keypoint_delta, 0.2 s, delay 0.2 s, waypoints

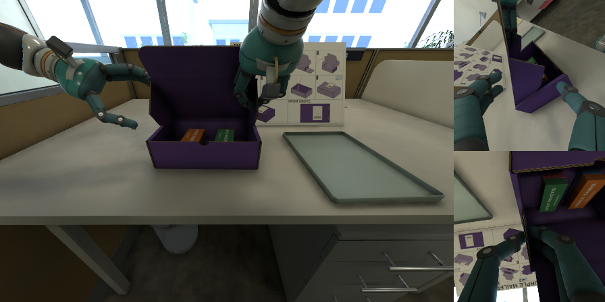R 58 83 338, -6 76 65, -100 -8 1, 0, tips 0 -11 144, 12 2 143, -12 5 145. L -187 87 341, 91 42 -2, -30 61 -73, 90, tips 0 54 146, 12 -53 147, -12 -52 147. Base. Head 0 32. Camera 223, 0 53 85, 100 0 0

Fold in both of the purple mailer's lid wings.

R500504502500502497500502497t500516492i500482489m500493497 L523505504501498504498503498t500500500i500499500m500499500
